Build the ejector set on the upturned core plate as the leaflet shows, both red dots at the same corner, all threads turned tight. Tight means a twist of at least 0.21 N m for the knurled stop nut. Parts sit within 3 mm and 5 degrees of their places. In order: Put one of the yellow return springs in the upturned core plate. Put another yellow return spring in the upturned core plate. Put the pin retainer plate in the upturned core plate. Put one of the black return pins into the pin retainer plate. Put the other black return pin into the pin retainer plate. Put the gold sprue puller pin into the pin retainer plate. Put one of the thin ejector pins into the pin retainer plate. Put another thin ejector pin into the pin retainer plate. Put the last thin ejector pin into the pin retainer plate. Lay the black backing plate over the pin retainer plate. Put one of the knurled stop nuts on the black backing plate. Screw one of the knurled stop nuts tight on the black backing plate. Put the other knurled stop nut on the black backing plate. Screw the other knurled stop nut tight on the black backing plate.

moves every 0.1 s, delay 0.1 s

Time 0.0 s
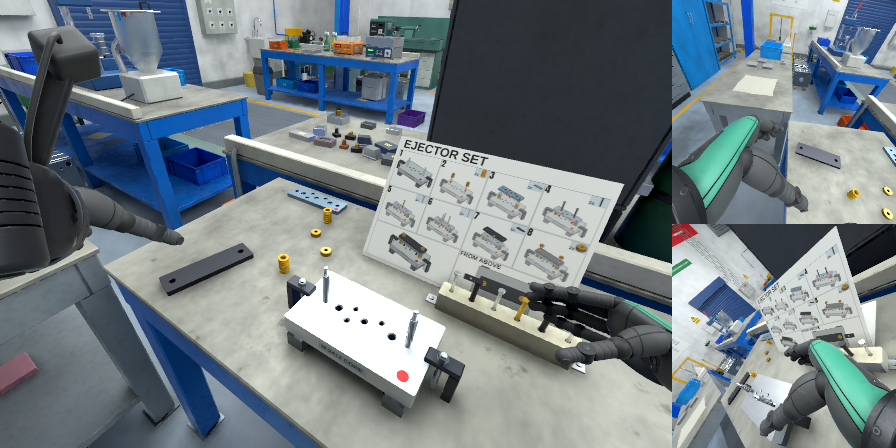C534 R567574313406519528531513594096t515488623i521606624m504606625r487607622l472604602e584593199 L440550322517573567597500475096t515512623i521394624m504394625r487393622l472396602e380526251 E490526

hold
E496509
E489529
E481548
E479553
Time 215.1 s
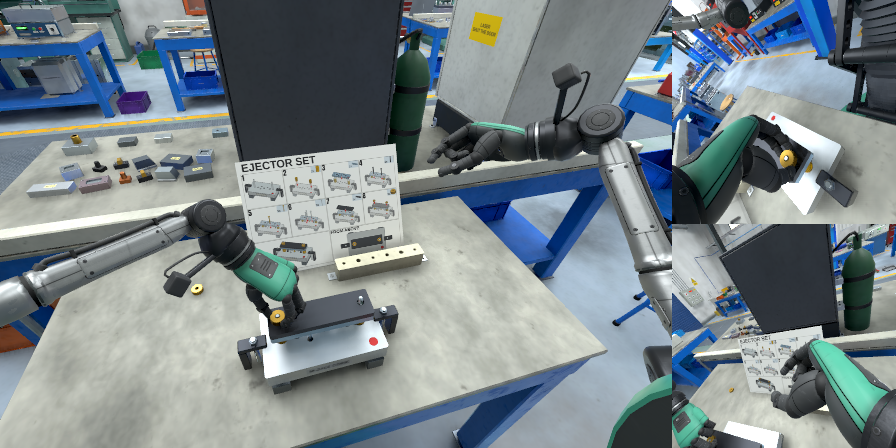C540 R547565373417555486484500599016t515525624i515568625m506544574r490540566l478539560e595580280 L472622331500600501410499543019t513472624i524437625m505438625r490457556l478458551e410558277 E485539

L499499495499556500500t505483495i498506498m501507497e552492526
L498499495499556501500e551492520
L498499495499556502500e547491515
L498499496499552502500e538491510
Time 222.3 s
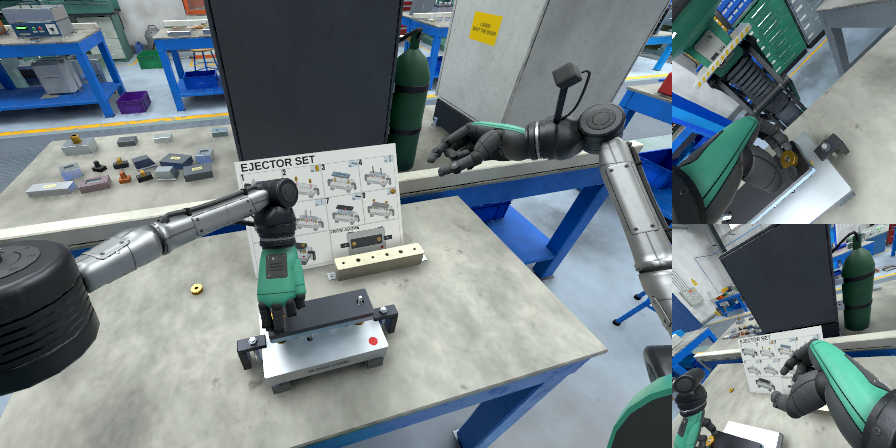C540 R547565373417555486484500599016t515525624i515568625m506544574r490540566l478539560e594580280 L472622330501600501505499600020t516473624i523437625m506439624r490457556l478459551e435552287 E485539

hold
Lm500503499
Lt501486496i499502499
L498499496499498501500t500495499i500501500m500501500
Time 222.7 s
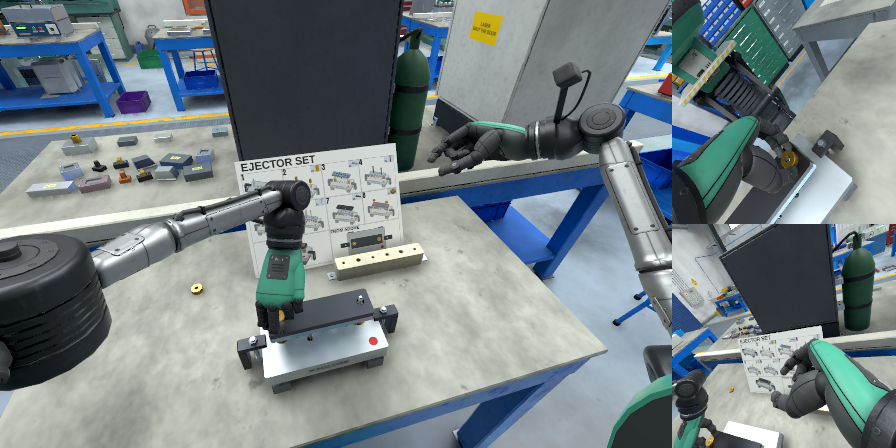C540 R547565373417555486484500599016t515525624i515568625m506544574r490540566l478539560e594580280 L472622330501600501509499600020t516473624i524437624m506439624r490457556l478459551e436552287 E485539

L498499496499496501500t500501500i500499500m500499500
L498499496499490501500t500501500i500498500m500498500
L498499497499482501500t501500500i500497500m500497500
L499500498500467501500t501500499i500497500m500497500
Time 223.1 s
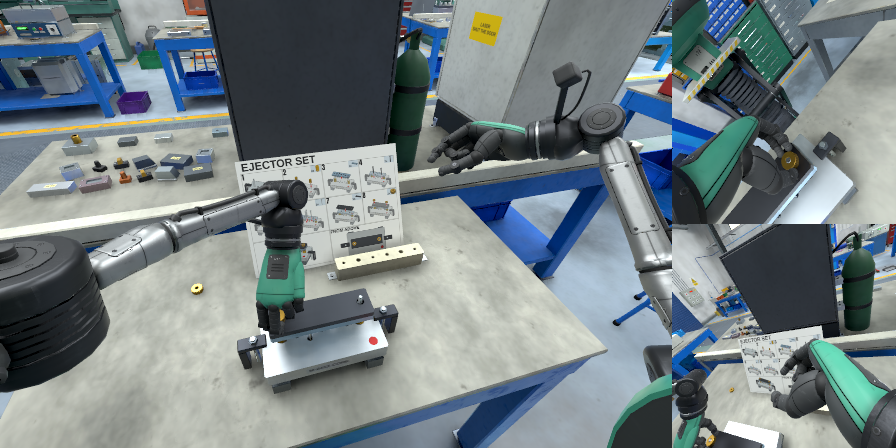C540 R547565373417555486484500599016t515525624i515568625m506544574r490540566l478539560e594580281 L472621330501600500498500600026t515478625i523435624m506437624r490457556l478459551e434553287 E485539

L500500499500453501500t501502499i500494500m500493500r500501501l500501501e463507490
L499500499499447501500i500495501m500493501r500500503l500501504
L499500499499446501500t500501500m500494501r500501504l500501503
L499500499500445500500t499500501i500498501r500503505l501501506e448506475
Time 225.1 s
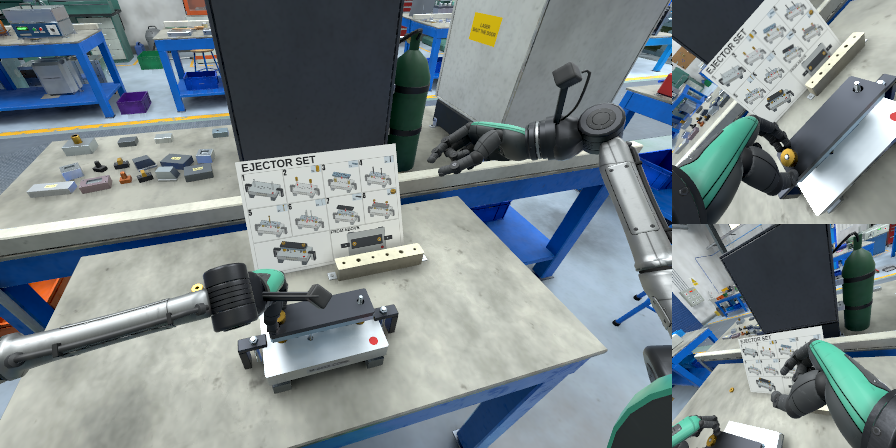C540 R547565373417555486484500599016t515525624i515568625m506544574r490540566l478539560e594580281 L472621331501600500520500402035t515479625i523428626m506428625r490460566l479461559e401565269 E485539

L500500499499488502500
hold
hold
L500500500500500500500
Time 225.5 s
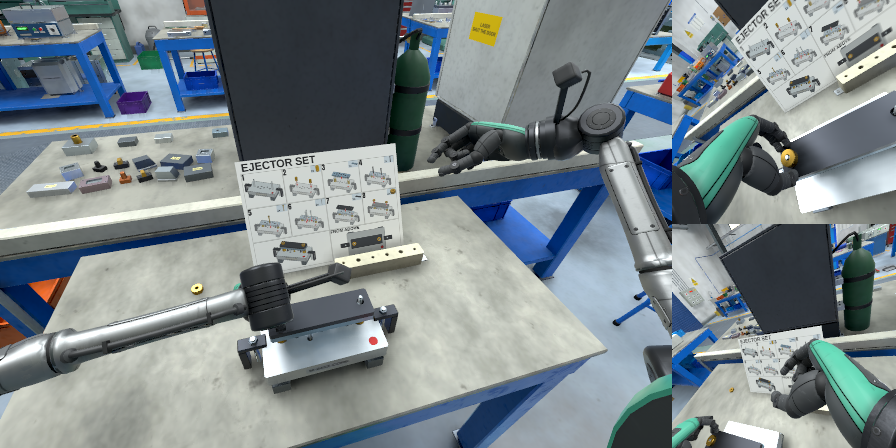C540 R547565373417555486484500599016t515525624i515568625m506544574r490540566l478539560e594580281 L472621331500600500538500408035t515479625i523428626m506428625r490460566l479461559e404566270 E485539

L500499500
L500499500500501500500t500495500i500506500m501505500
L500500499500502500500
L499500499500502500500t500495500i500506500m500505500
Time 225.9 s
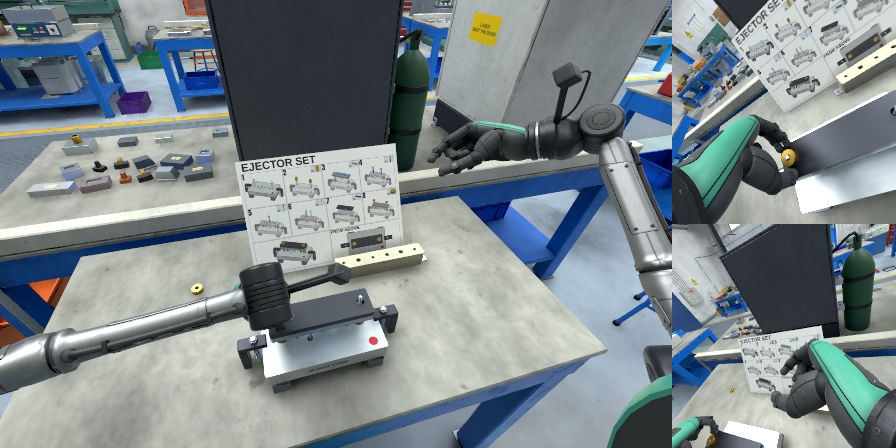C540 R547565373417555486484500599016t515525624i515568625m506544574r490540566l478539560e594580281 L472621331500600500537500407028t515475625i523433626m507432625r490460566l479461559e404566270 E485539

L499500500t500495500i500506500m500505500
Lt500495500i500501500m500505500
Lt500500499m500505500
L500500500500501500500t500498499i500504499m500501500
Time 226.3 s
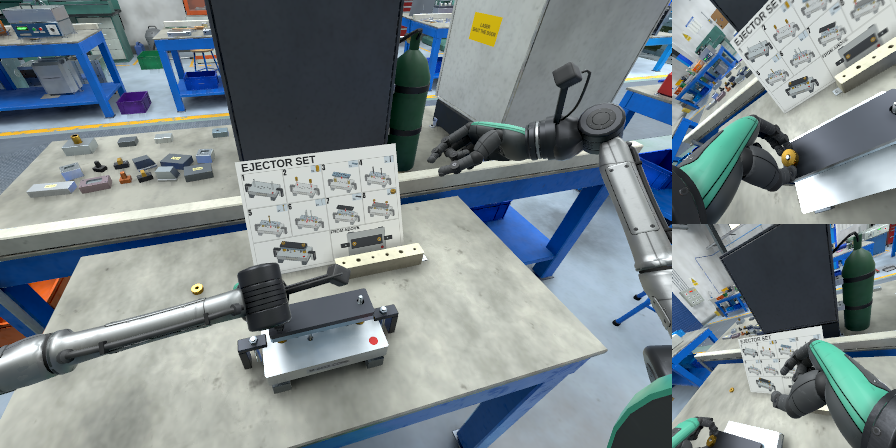C540 R547565373417555486484500599016t515525624i515568625m506544574r490540566l478539560e594580281 L472621331500600500536500407023t515473625i524434626m507436626r490460566l479461559e403566270 E485539

L500500500500502500500t501491498i499508498m500503498r500500499l500500499
L500500499500509500500t501485497i499510498m499505498r500500497l500500497
L501500499500521500500i499508498m499505498l501500497
L501500499500534500500t501487497i499509498r500500497e478486489
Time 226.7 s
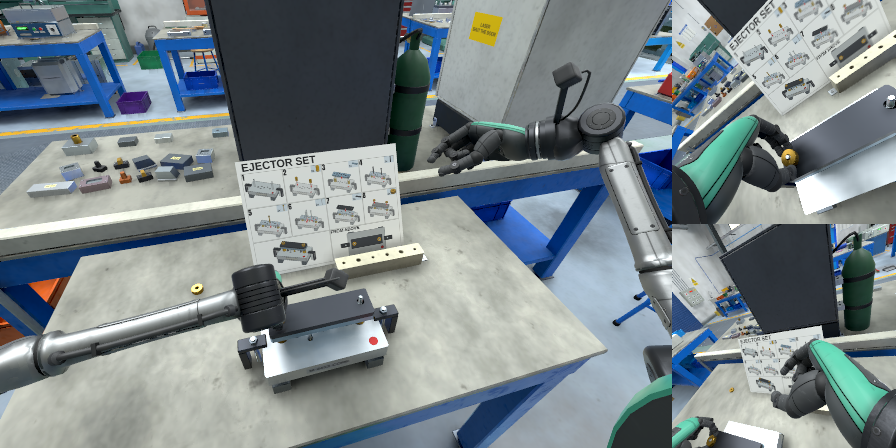C540 R547565373417555486484500599016t515525624i515568625m506544574r490540566l478539560e594580281 L472621331499600500521500402020t515471624i524435626m506437625r490460563l479461557e400564268 E485539

L501500499499544499500r500500497l501499497
L502500499499547499500t502487496i498510497m500505498
L502500498500545499500t502486496i498511497m500506498r500500497l500500498e484480492
L502500497499540499500t503484495i498512496m500507497r500499497l500500498
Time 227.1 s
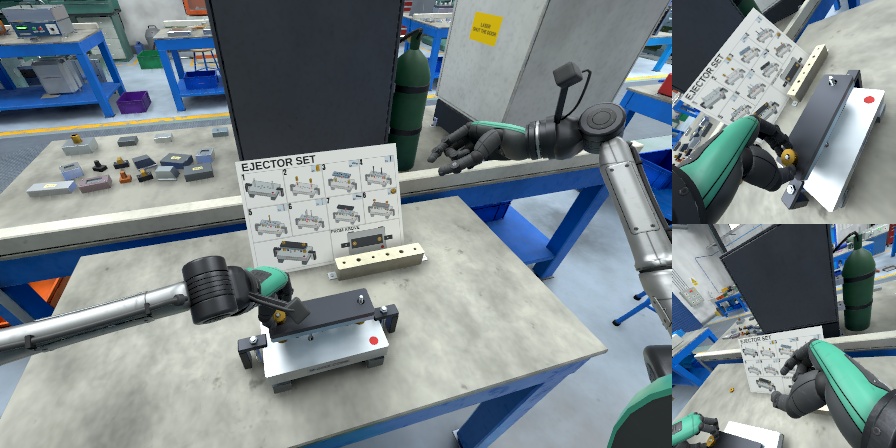C540 R547565373417555486484500599016t515525624i515568625m506544574r490540566l478539560e595580281 L472621331499600500456499410019t514471624i524435626m505437625r490460560l479460554e391556263 E485539

L502501497499535499500l500500498
L503500497499533499500r500499498l500499498
L503500496499531499500t504483495r500499498
L502500496499531499500
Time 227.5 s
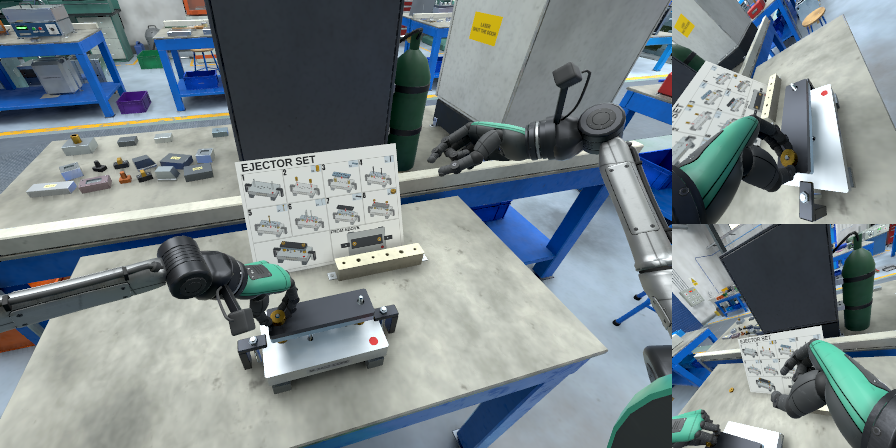C540 R547565373417555486484500599016t515525624i515568625m506544574r490540566l478539560e595580280 L472621331499600500419499441019t513471624i524436626m505437625r490459557l479460552e391551265 E485539

L502500495499532499500
L503500495499535499500r499499499l500499499
L503499495499540500500
L502499495499545500500
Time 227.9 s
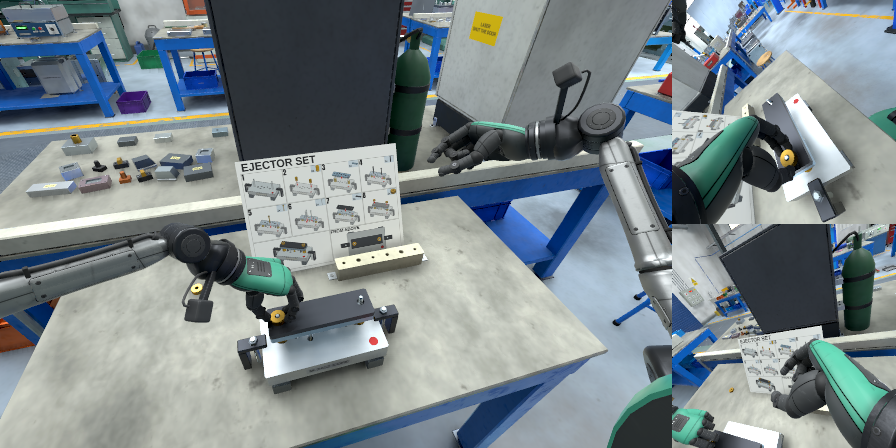C540 R547565373417555486484500599016t515525624i515568625m506544574r490540566l478539560e595580280 L472621331499600501401499489019t513471624i524436626m505437625r490458556l478459551e396554269 E485539

L502499494498550500500e534505525
L501499494498554500500e542500529
L501499494498555500500t507482495r500499500e547497528
L500499494498555500500e551495525
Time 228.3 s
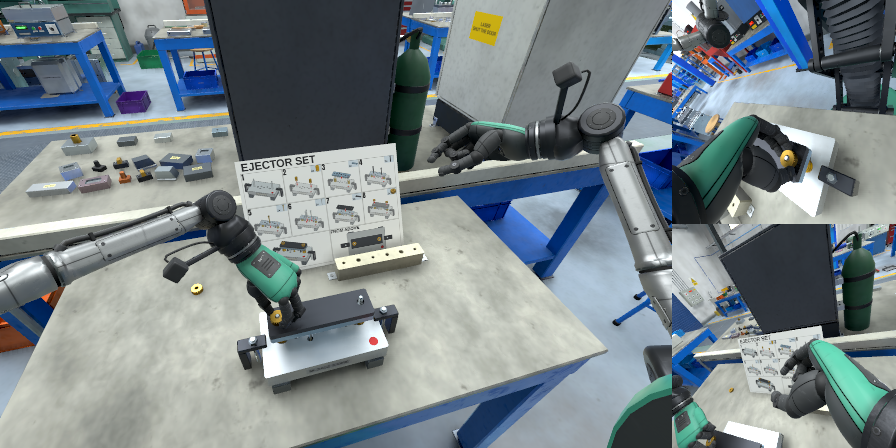C540 R547565373417555486484500599016t515525624i515568625m506544574r490540566l478539560e594580280 L472622331500600501421500561019t513472624i523437625m505438625r490457556l478459551e412555280 E485539

L499499494499556501500e552494521
L498499494499556501500e549493516
L497499495499555501500e543493512
L497498496498543502500i499508498m501504498e531494506
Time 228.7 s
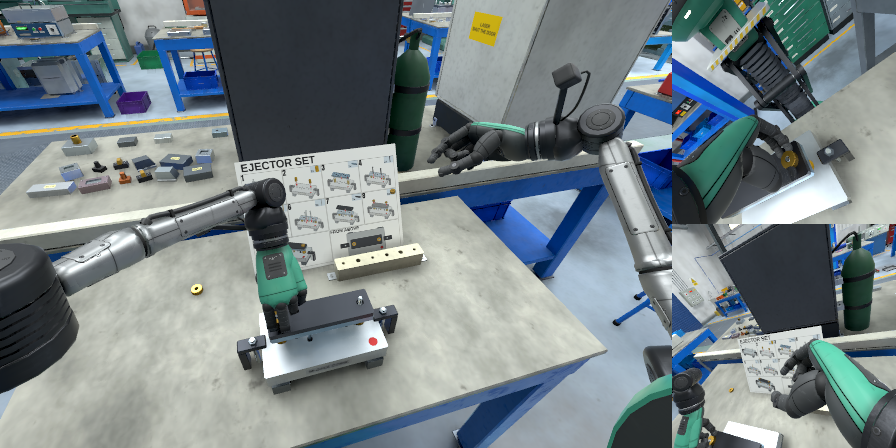C540 R547565373417555486484500599016t515525624i515568625m506544574r490540566l478539560e594580280 L472622330502600501491499600019t514473625i523438625m505440624r490457556l478459551e432552287 E485539

L497498496498521502500
hold
hold
L497499496499498501500t502485496i499506498m500502499
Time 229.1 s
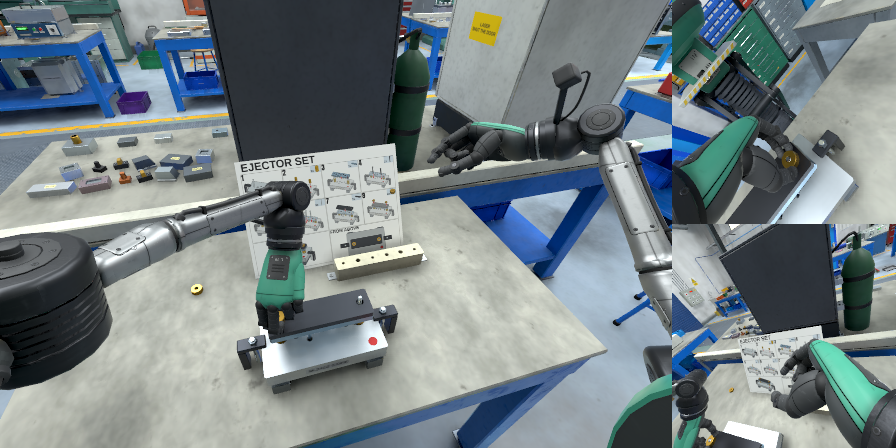C540 R547565373417555486484500599016t515525624i515568625m506544574r490540566l478539560e594580280 L472622330501600500510500600020t515474625i524438626m506440624r490457556l478459551e436551288 E485539

L497499497499495501500t501495499i500502500m500501500
L497499497499490501500t501500500i500499500m500499500
L497499497500482501500t501501500i500498500m500499500
L498499497500467501500t502501500i500497500m500498500
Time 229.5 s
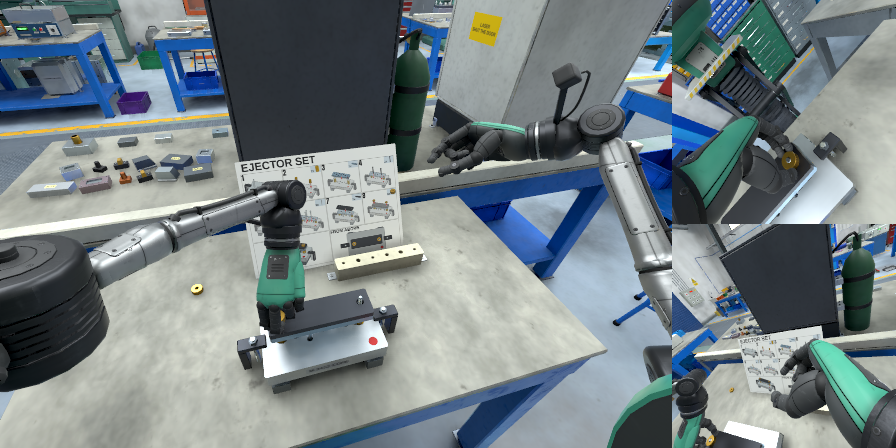C540 R547565373417555486484500599016t515525624i515568625m506544574r490540566l478539560e594580281 L472622330501600500494500600024t514477625i524437626m506439624r490457556l478459551e433552287 E485539

L499500498499454501500t501500500i500497500m500497500e464506491
L500500499499448500500t501503499i500493500m500493500r500501501l500501501
L501499499499447500500t501504499i500493500m500491501r500500503
L501499499500446500500t500502500r500501504l500501504e450504476
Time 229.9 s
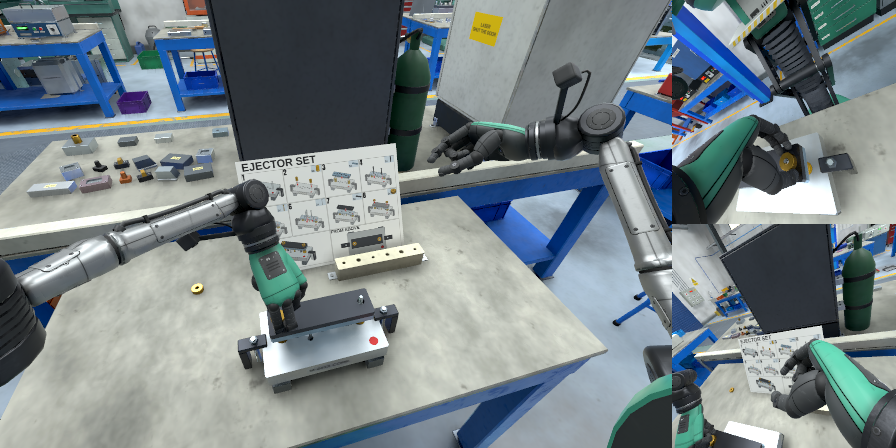C540 R547565373417555486484500599016t515525624i515568625m506544574r490540566l478539560e595580281 L472622330499600500430500571034t516480624i524430626m506432625r490457557l478459551e416555282 E485539

L501499499500446500500t499499500r500501503
L500499499499448499500r500503504l501501506
L500500499499451499500m500499500r500502504e464496475
L500500500500455500500r500502503l501501504
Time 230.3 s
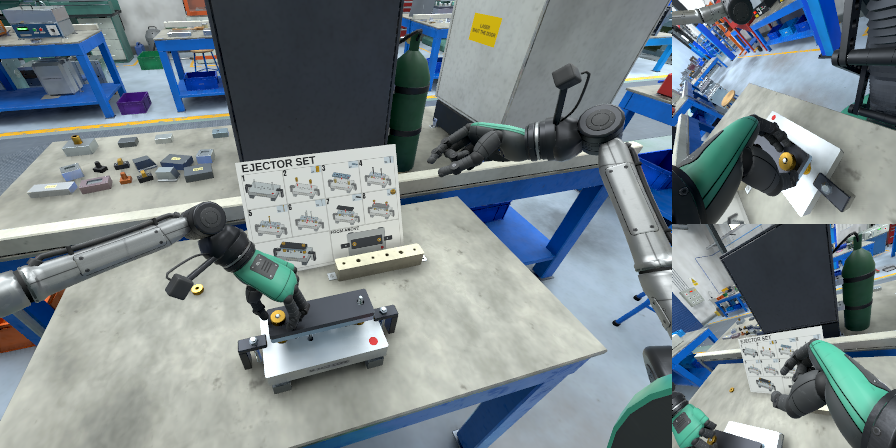C540 R547565373417555486484500599016t515525624i515568625m506544574r490540566l478539560e594580281 L472622331499600500400499503036t515479624i524428626m506428625r490460563l479461558e398555271 E485539

L500500500500458500500r500500502l500500502
L501499500500462500500r500500502
L500499499500465500500
L500500499501467500500
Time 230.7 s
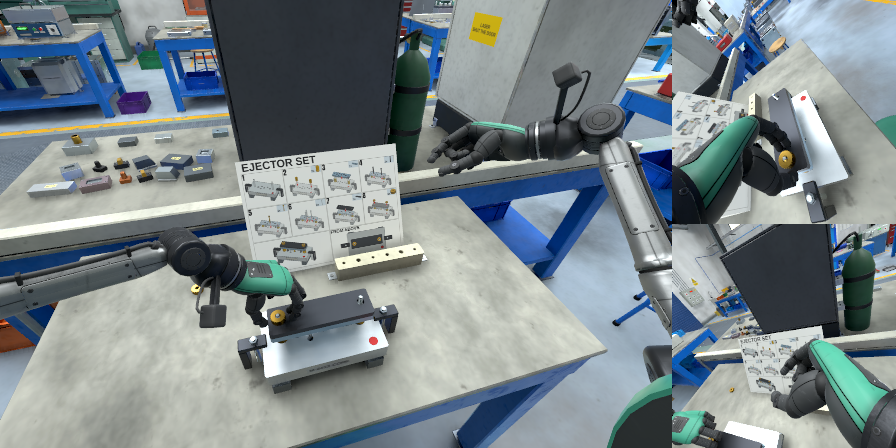C540 R547565373417555486484500599016t515525624i515568625m506544574r490540566l478539560e594580281 L472621331499600499415499448036t515479624i524428626m506428625r490460565l478461560e391550266 E485539

L500500500501467500500
L500500501500465500500
L499500501500462500500
L499499501501458501500
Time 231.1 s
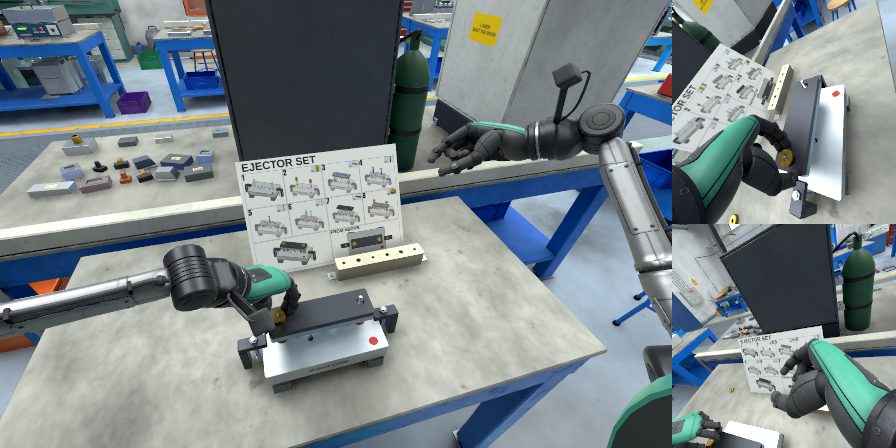C540 R547565373417555486484500599016t515525624i515568625m506544574r490540566l478539560e594580281 L472622331500600499452499413036t515479624i524428626m506428625r490460565l478461560e391553264 E485539

L499499501501454501500e516519509
L499500501501450501500
L499500501500451501500
L500500500500468501500e522511513
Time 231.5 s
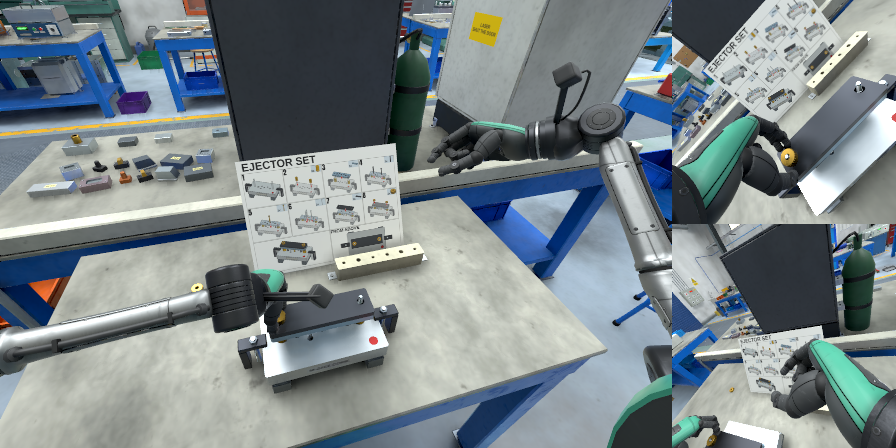C540 R547565373417555486484500599016t515525624i515568625m506544574r490540566l478539560e594580281 L472621331501600500520500402036t515479624i524428626m506428625r490460565l478461560e399562269 E485539

hold
L499500499
hold
hold
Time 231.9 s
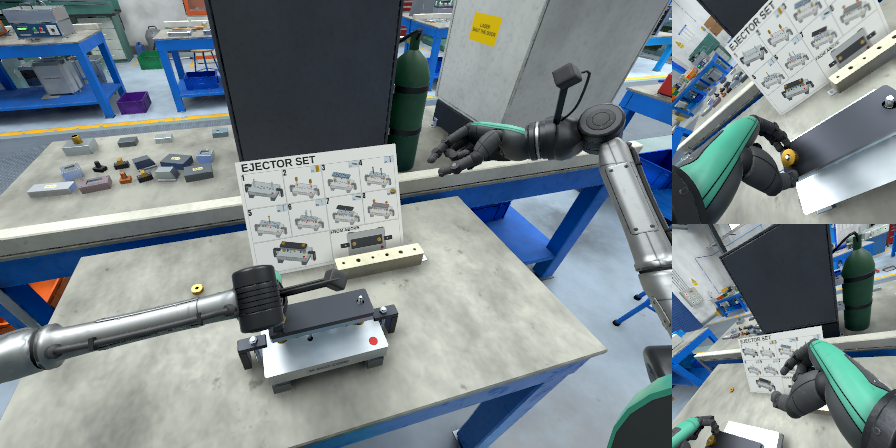C540 R547565373417555486484500599016t515525624i515568625m506544574r490540566l478539560e595580281 L472622331500600500530500405036t515479624i524428626m506428625r490460565l478461560e402562271 E485539

hold
L500500500500501500500t500494500i500506500m500505500
L500500500500502500500
L500500500500502500500t500495500i500506500m500505500
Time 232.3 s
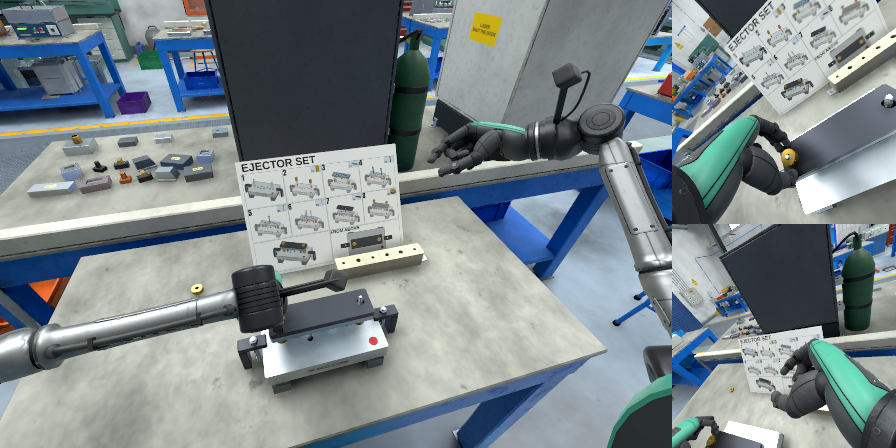C540 R547565373417555486484500599016t515525624i515568625m506544574r490540566l478539560e594580281 L472622331500600500528500404028t515475624i524432626m506432625r490460565l478461560e401562270 E485539

Lt500495500i500506500m500505500
Lt500496500i500501500m500505500
Lt500500499m500505500
L500500499500501500500t500498500i500504499m500501500
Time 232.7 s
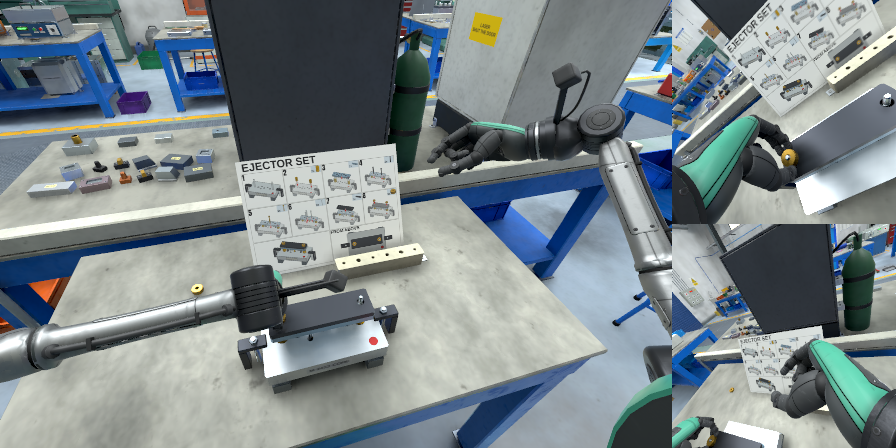C540 R547565373417555486484500599016t515525624i515568625m506544574r490540566l478539560e594580281 L472622331500600500527500404023t515473625i524433626m506436626r490460565l478461560e401562270 E485539

L500500499500504500500t501492498i499508498m500503498r500499500l501500499
L500500499500515500500t501486496i499510497m500505497r500500497l501500497
L500500499499528500500t501485496i498510497m500507497
L501499499499538500500t501485495i498511497r500500497l501500497e478484488
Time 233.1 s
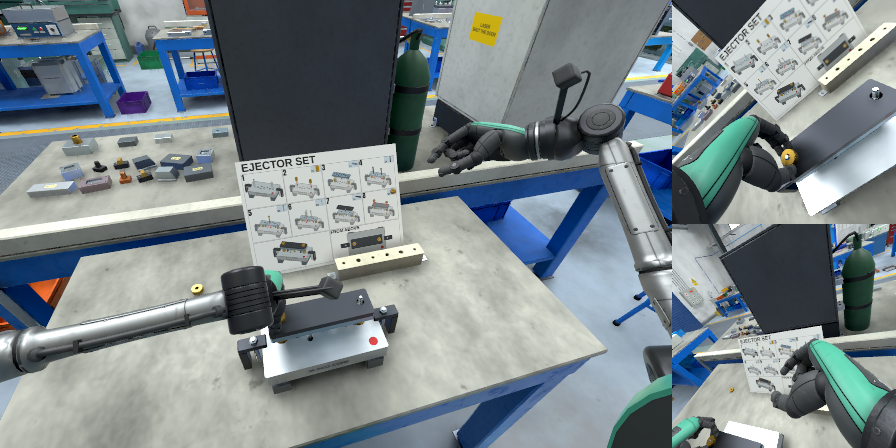C540 R547565373417555486484500599016t515525624i515568625m506544574r490540566l478539560e594580281 L472622331499600499506499400020t515471624i524435626m506437625r490460563l479461557e397560268 E485539

L501500499500544499500t501483495i498512497m499508497r500500497l501500498
L502500498500544499500l500500498
L502500497499540499500m500508497r500500497l500500498e490480497
L502500497499535499500l500500498
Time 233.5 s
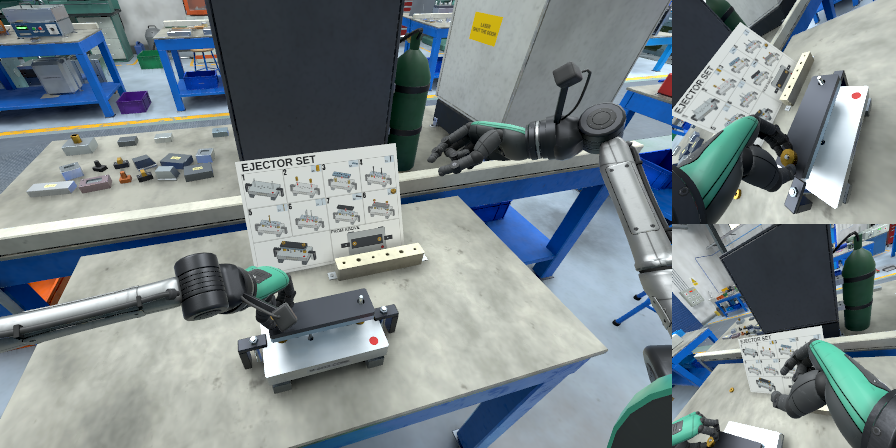C540 R547565373417555486484500599016t515525624i515568625m506544574r490540566l478539560e595580281 L472621331499600500446499416019t514470624i524435626m506436625r490460560l479461554e391552264 E485539

L502500497499532499500
L502499497500531499500r500499498l500499498
L502499496500530499500
L502499496499531499500
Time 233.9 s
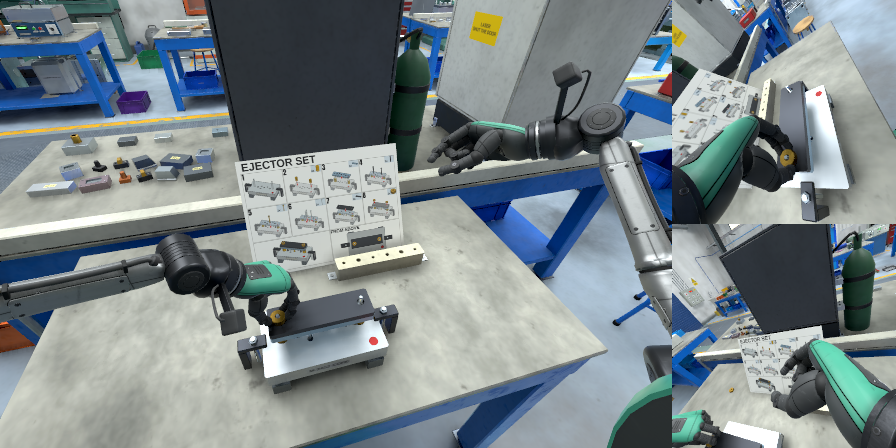C540 R547565373417555486484500599016t515525624i515568625m506544574r490540566l478539560e595580280 L472621331499600501415500448019t513470624i524436626m506436625r490460558l479460552e391548266 E485539

L502499496499533499500t504484495r500499499l500499499
L502499496499538499500
L502499495499542500500
L502499495499547500500t505483495i498510497r499499499l500499499e530507522
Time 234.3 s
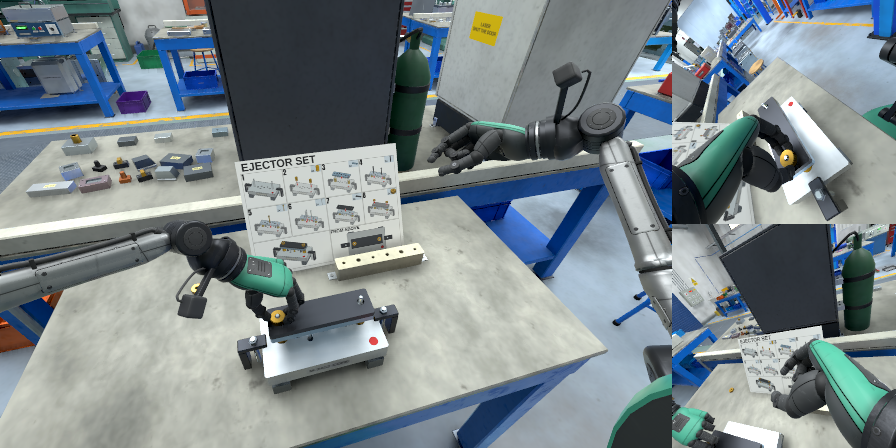C540 R547565373417555486484500599016t515525624i515568625m506544574r490540566l478539560e595580280 L472622331499600501400499499019t513471624i524437626m506436625r490459557l478459551e397553271 E485539

L501499495499552500500e538503527
L501498495499554500500e545501528
L500498495499555500500e549498526
L499498495499555500500e551495523
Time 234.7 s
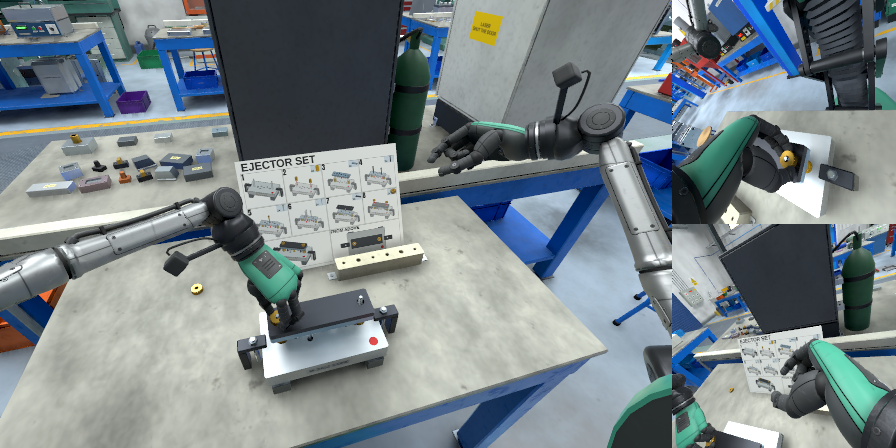C540 R547565373417555486484500599016t515525624i515568625m506544574r490540566l478539560e594580280 L472622331500600501429499570020t513472624i523438626m506438625r490458556l478458551e415554281 E485539

L499499495499555501500e551494519
L499498495499554501500t506481495i499507498r500499500e546494514
L498498496499551501500e537494509
L498498497499532501500i499506498m500504498e522495505
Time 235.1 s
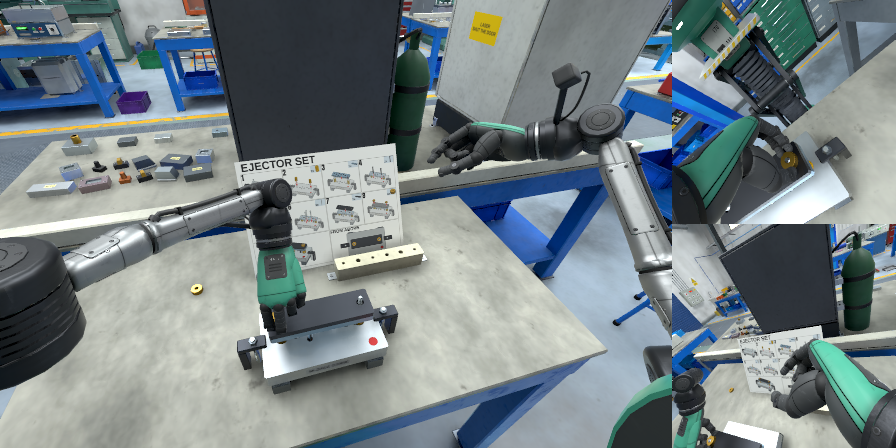C540 R547565373417555486484500599016t515525624i515568625m506544574r490540566l478539560e594580280 L472622330501600501505499600020t516474625i523439625m506440624r490457556l478458551e434551287 E485539

L498498497499512501500
hold
Lt501479494m500503499
Lt501484496i500504499m500502499
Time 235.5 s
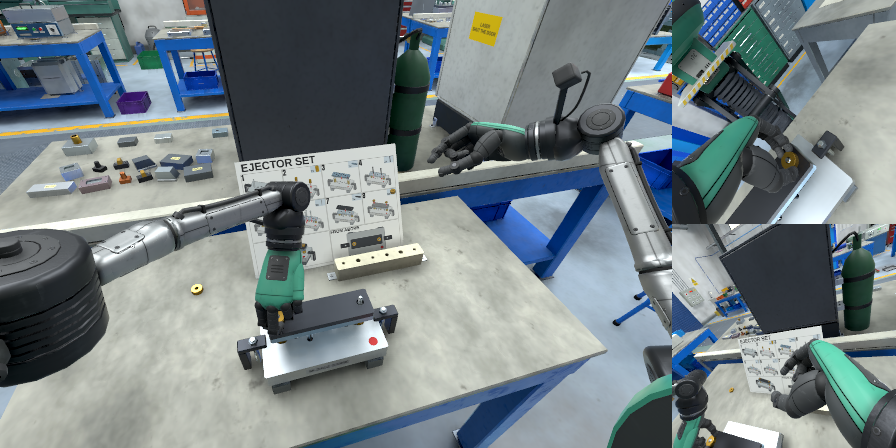C540 R547565373417555486484500599016t515525624i515568625m506544574r490540566l478539560e594580280 L472622330501600500510500600020t516474625i523439625m506440624r490457556l478458551e436551288 E485539

L498499497499498501500t500495499i500501500m500501500
L498499497499495501500t501501500i500499500m500500499
L498499497500489501500t501501500i500498500m500499500
L499499498500482500500t501500500i500497500m500498500
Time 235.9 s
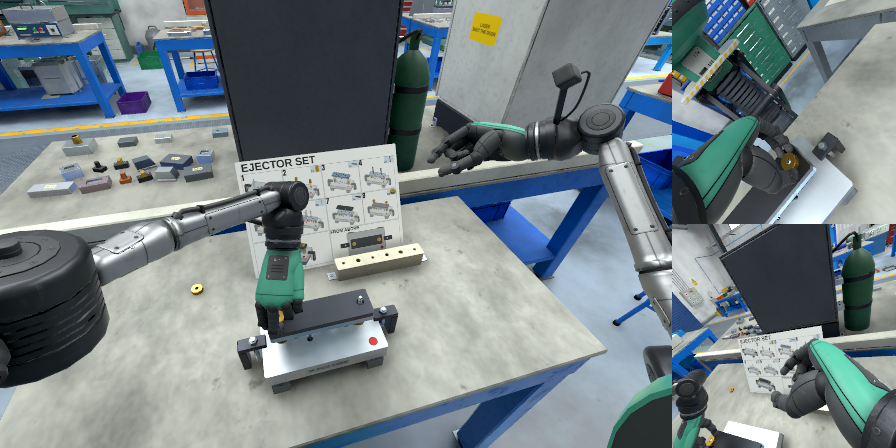C540 R547565373417555486484500599016t515525624i515568625m506544574r490540566l478539560e594580281 L472622330500600500498500600025t515478625i523437625m506439624r490457556l478458551e435551288 E485539

L500499499500468500500t502500499i500497500m500497500
L500500499500455500500t501502499i500493500m500493500r500501501l500501501e463506491
L500500499500449500500t501503499i500492500m500491501r500503503
L500499500500448500500t499502500r500502506l501502505e451504481
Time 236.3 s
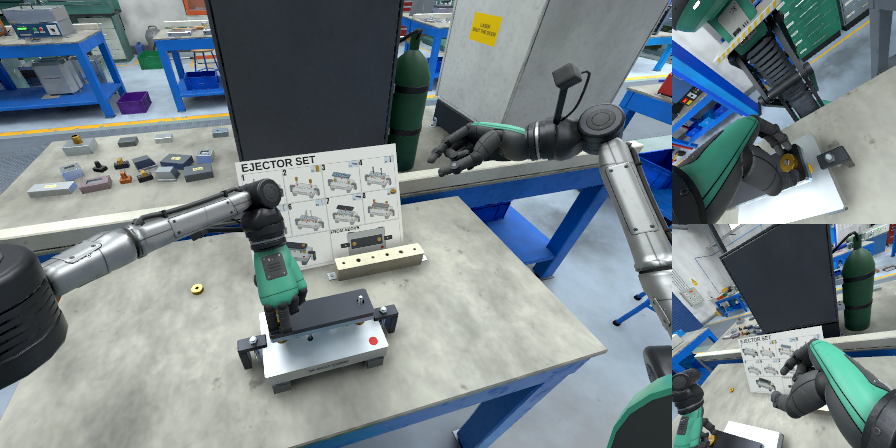C540 R547565373417555486484500599016t515525624i515568625m506544574r490540566l478539560e594580281 L472622330499600500446499584034t516480624i523431625m506432624r490459557l478459551e421553284 E485539

L501499500500447500500t499499500m500496501l501501504
L501499500500447499500r500500503l501501506
L501499500500449499500r500500502e457498473
L500499500500451499500r500500502l501501503
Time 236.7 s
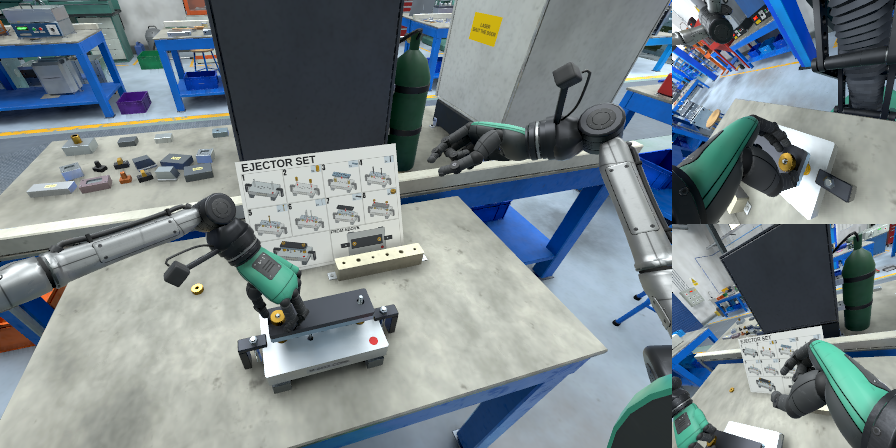C540 R547565373417555486484500599016t515525624i515568625m506544574r490540566l478539560e594580281 L472622330499600500403499523036t515480624i523428625m506428625r490460563l479460558e402554274 E485539

L500499500500455499500r500500502l500500502
L500499500501459499500r500500502l500500501e478485485
L500499501501462500500r500500502
L500500501500465500500
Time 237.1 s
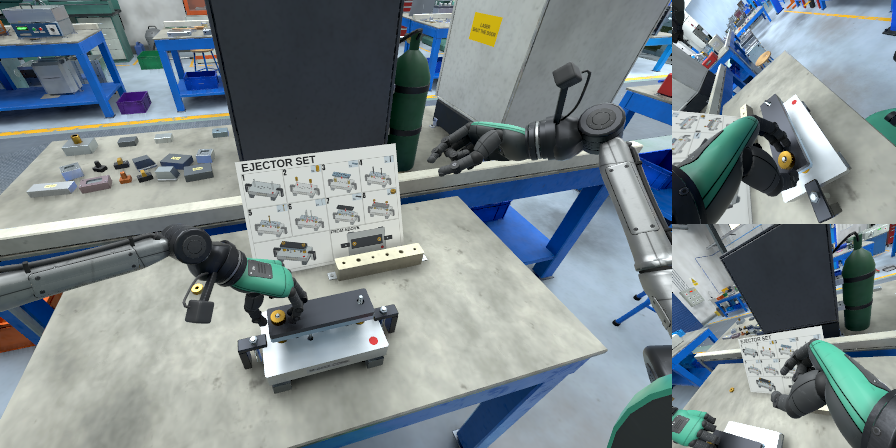C540 R547565373417555486484500599016t515525624i515568625m506544574r490540566l478539560e595580281 L472621331499600500408499461036t515479624i523428625m506428625r490460565l479461559e392548268 E485539

L500500500500467500500
L500500499500468500500
L499500500500466500500
L499500501501464500500
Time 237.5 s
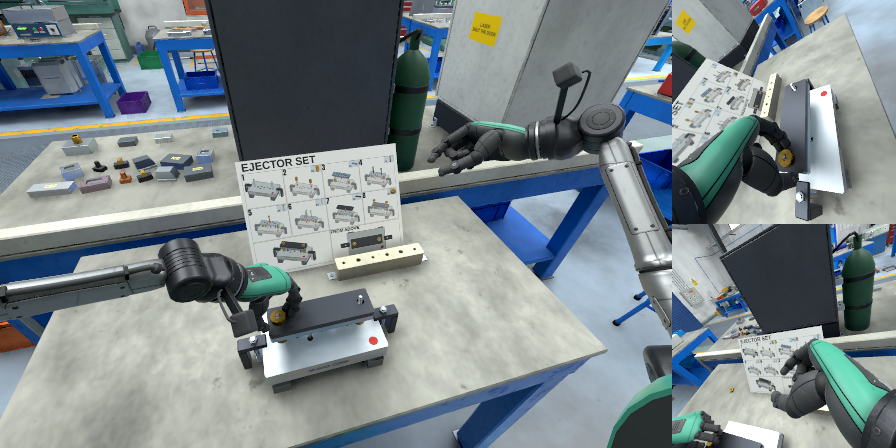C540 R547565373417555486484500599016t515525624i515568625m506544574r490540566l478539560e594580281 L472622330500600499437499423036t515479624i523428625m506428625r490460566l479461559e390547266 E485539

L499500502501460501500m500499500
L500499502501458501500t500499500
L500501501501467500500
L500502500500479500500
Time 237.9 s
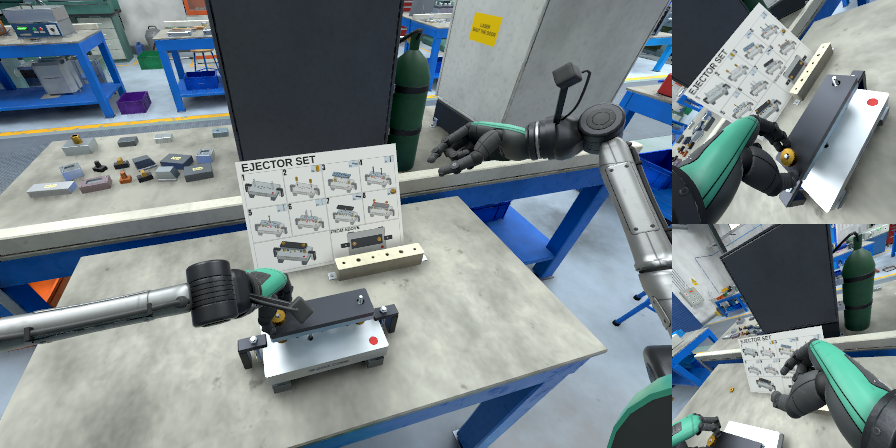C540 R547565373417555486484500599016t515525624i515568625m506544574r490540566l478539560e594580281 L472622331501600500487500401036t516479624i523428625m506427625r490460566l479461559e394555267 E485539

L499502500500490501500
hold
hold
L500500501499502500500t499497500i500502500m500503500
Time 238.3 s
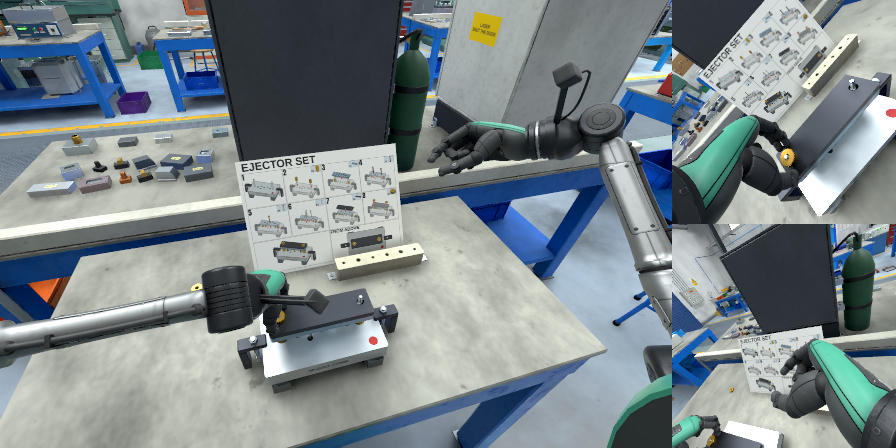C540 R547565373417555486484500599016t515525624i515568625m506544574r490540566l478539560e594580281 L472622331500600500496500400036t516479624i523428625m506427625r490460566l479461559e395556268 E485539

L500498502499503500500t499495500i500505500m500505500
Lm500505500
Lt500496500i500505500m500505500
Lt500496500i500505500m500505500
